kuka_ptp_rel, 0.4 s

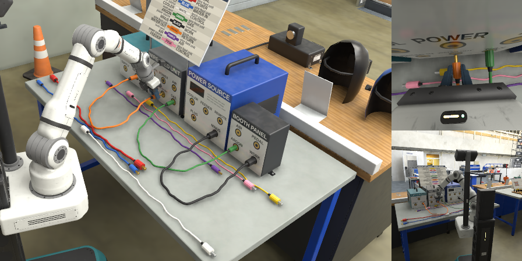R joints -41 34 95 -17 30 34, 573 400 69, 38 13 -92, 34 -94 0, 18. Torso joints 459. Base. Camera 35 -1289 1162, 33 74 -59, 93 -36 7

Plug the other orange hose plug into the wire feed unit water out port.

PTP_REL {A1 0.26, A2 0.64, A3 -1.17, A4 0.75, A5 0.38, A6 -1.00}
GRIP(0.0)
